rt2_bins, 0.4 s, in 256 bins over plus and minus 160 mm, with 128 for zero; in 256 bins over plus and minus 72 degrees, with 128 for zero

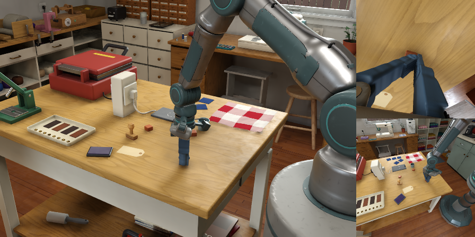R 562 180 19, -1 0 -100, -92 39 1, 0. Camera -455 521 692, 86 -27 -43, -29 -96 1

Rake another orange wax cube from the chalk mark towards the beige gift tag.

0 133 127 128 128 128 127 254
